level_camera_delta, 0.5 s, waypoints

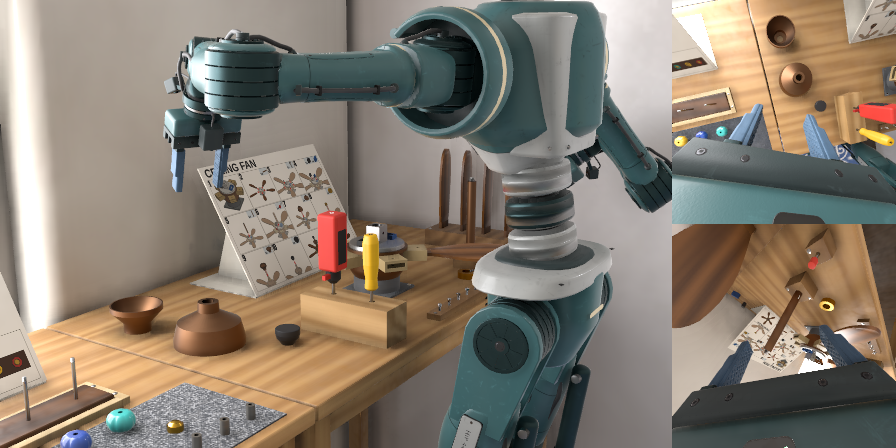R 428 383 1952, -77 61 19, 28 59 -76, 94. L -226 255 1380, -17 94 29, 86 0 50, 58. Base. Camera 1358, 0 23 97, 100 1 0

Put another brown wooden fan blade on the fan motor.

R530530560463551524500 L500500500500500500500
